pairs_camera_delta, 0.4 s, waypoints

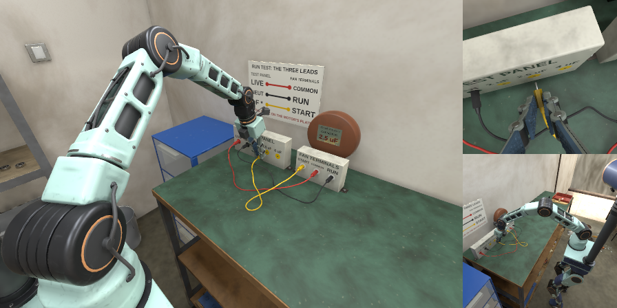R 116 -3 958, 31 68 66, 71 30 -64, 13. Base. Camera 558, -7 -86 -50

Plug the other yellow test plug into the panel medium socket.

position x=+5 y=-4 z=+3 grip=-13
